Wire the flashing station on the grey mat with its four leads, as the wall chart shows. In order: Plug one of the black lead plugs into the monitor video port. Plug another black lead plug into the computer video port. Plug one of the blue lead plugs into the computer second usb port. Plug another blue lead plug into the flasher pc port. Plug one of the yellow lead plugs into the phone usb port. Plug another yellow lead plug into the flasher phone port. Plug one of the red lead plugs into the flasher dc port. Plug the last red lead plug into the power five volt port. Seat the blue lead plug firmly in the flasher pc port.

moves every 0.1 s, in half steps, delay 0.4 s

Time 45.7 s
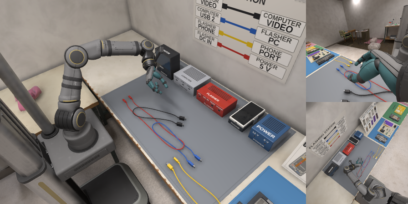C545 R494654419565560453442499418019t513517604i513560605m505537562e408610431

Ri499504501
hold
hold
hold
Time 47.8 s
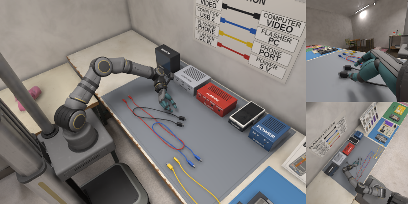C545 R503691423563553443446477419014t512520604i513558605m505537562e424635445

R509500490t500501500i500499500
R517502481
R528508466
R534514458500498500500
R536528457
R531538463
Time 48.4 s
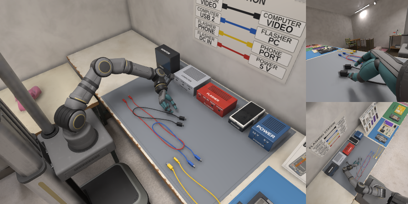C545 R504692423563553443446477419014t512520604i513558605m505537562e425635445

R521542476500498500500
R512538485
R504526494
hold
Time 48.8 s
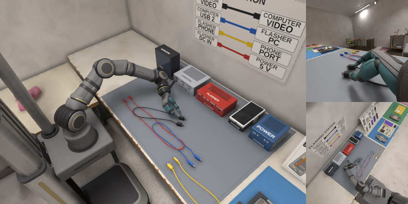C545 R507693419563553443446477419013t512521604i513557605m505537562e428636444

R501508497
hold
Rt497498500
Rt496498501
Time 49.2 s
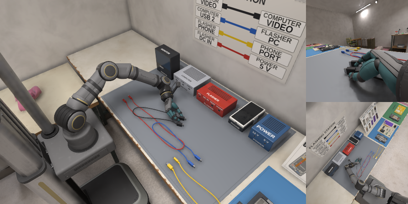C545 R510699415563553444447477419013t513522604i513557605m505537562e430640443

Rt497500501i500498500
Rt497503500i500495500
Rt497504500
Rt497504500i500495500
Rt497504500i500495500
Rt497504500i500495500
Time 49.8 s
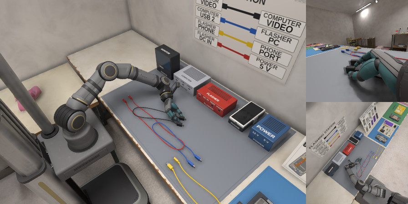C545 R510699415564553444447478418011t515523604i513557605m505537562e430640443

Rt497505500i501495500
Rt497506500i501495500
Rt497503499i501497499
Rt497508497i501492497m500500499
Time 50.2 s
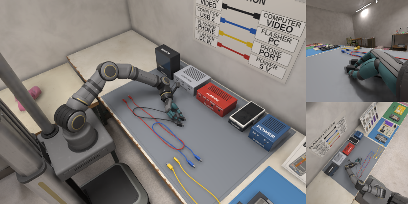C545 R510700415564553444447478418005t516526605i513550605m505537562e430640443

Rt498512496i502489496m500500497
Rt498514496i502488496
Rm500500497
Rm500500497
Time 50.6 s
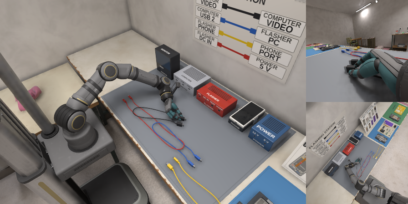C545 R510700415564553444447477418002t516527606i514548606m505537562e431640443

hold
Rm501500497
hold
hold
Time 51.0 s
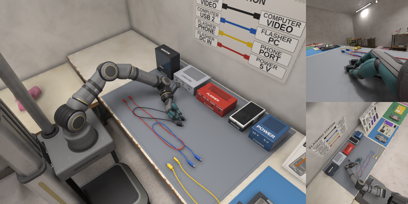C545 R511700415564553444447477418001t516528605i514547606m505537559e431640443

R494472506504496499500t498518494i502483493m500500498
R485444518513490495500t499520492i503481491m500500498
R471420542533476490500t499517493i501483492
R453416566552464486500t501511496i500489495m500501498e402360463
R437428592569454486500t502511497i499490496e386352443
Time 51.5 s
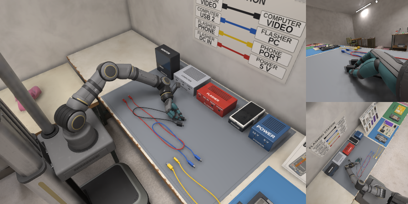C545 R511700415564553444447477418001t516528605i515547606m506537555e431640443

R424442614578450487500t504513496i498488495
R414458635580448491500t505516495i501487495
R410470647580448493500t504518494i503485494
R410484658578450498500t502519493i503483493
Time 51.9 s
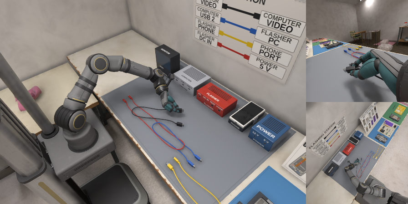C545 R507689422572557461457494410001t512528605i516546605m506537553e423627441

R411492661577450502500t501520492i503481491
R414504664579450506500i501480490
R419512665578448510500i503481491
R428520662579448514500
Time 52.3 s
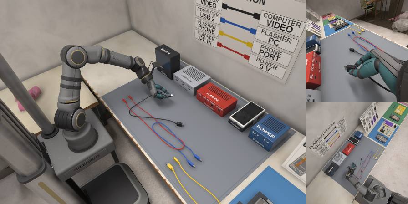C545 R495683443581559507483534408001t516529605i515547606m506538552e407608430

R438526654579446519500
R457528628571452519500
R474528601562458518500
R488526579553464517500
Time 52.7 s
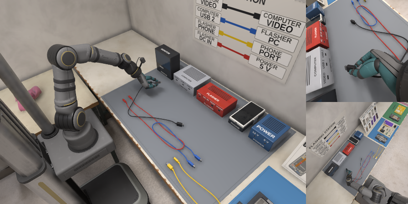C545 R482684469572549549503568427001t516529605i513546605m506538552e401602420

R501528563544468516500
R511530554537474514500
R517524541529480511500
hold
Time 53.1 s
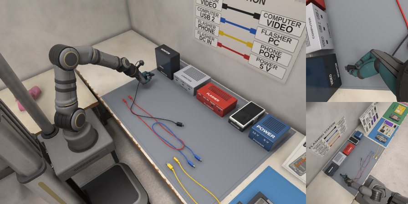C545 R475687488555534577510588454000t516529605i513546605m506538552e403602419

R510506511
Rt501517494i503484494
Rt501511496i502490496
Rt500509497i501491497
